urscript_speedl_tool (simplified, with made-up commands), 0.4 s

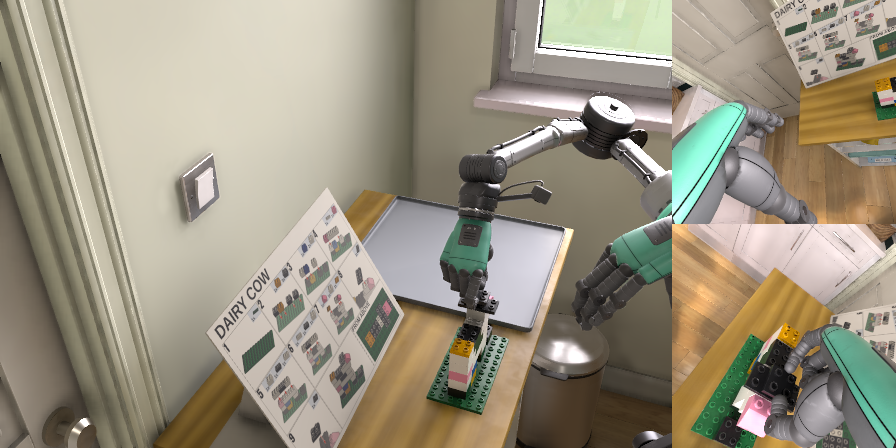R 204 774 945, 7 100 -1, -41 1 -91, 16, tips 17 25 107, 18 67 108, 7 45 64, -10 42 58, -22 41 52. L 329 563 663, 0 100 0, 100 0 2, 96, tips 15 12 123, 21 -106 124, 4 -106 125, -13 -107 122, -28 -104 102. Base. Camera 909, -2 54 84, 100 5 0

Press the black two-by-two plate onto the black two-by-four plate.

right: speedl(in_tool([0.002, 0.001, 0.007, 0.10, 0.06, 0.07]), a=5)
right: rq_move(253)
right: set_thumb([0.000, 0.000, 0.000])
right: set_index([0.000, 0.000, 0.000])
right: set_middle([0.000, 0.000, 0.000])
right: set_ring([0.000, 0.000, 0.000])
right: set_little([0.000, 0.000, 0.000])
left: speedl(in_tool([0.000, 0.000, 0.000, 0.00, 0.00, 0.00]), a=5)
left: rq_move(0)
left: set_thumb([0.000, 0.000, 0.000])
left: set_index([0.000, 0.000, 0.000])
left: set_middle([0.000, 0.000, 0.000])
left: set_ring([0.000, 0.000, 0.000])
left: set_little([0.000, 0.000, 0.000])
set_base([0.000, 0.000, 0.000])
